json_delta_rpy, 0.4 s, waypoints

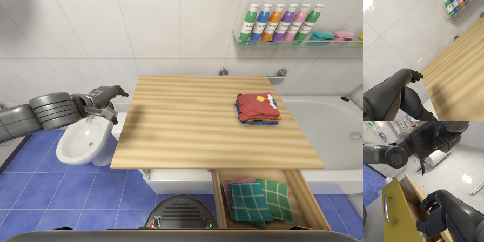R 16 -443 839, 52 41 -75, 37 68 63, 31, tips 15 24 124, 21 70 125, 4 70 125, -13 71 122, -28 73 110. L 442 235 988, 30 -5 -95, -94 16 -31, 96, tips 15 13 123, 21 -106 124, 4 -106 126, -12 -107 122, -28 -103 103. Base. Head 0 50. Camera 88 -1 1365, 61 0 -79, 0 -100 0

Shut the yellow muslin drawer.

{"right": {"position": {"x": -22.1, "y": -23.2, "z": -19.6}, "rotation": {"roll": 0.2, "pitch": -8.8, "yaw": -1.8}, "grip": 0.33, "thumb": {"thumb_x": 0.1, "thumb_y": -0.2, "thumb_z": 0.0}, "little": {"little_x": 0.0, "little_y": 0.1, "little_z": 0.0}}, "left": {"position": {"x": -0.1, "y": 0.1, "z": -0.1}, "thumb": {"thumb_x": 0.1, "thumb_y": 0.0, "thumb_z": 0.0}, "index": {"index_x": -0.1, "index_y": 0.1, "index_z": -0.1}, "middle": {"middle_x": 0.0, "middle_y": 0.0, "middle_z": 0.1}, "ring": {"ring_x": 0.1, "ring_y": -0.2, "ring_z": 0.1}, "little": {"little_x": 0.0, "little_y": -0.6, "little_z": -0.4}}}
